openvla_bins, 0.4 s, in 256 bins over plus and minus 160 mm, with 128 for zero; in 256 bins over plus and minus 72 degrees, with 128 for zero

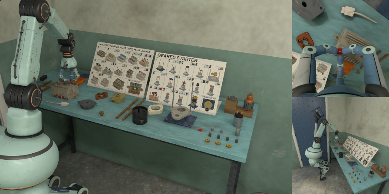R -445 -97 1700, -1 90 44, -88 -22 43, 14, tips 0 -17 132, 12 6 133, -12 7 133. Base. Camera 783, 1 -90 -44

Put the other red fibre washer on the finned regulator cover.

118 138 139 128 128 128 0 128 128 128 128 128 128 128 128 128 128 128 128
